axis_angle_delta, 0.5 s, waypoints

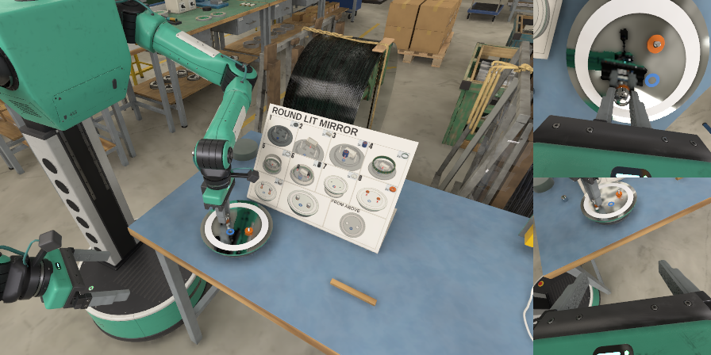R 491 -347 132, 33 68 -65, 90 -43 1, 110. L 563 -46 54, 0 1 -100, 22 -97 -1, 23. Base. Camera 949 -536 686, -35 69 -63, 90 44 -2

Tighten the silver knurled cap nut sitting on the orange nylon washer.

right position: 0.0 0.1 0.0
left position: 0.1 0.0 0.0; rotation: 0.00 0.01 -1.00 64.6; gripper: 1.5
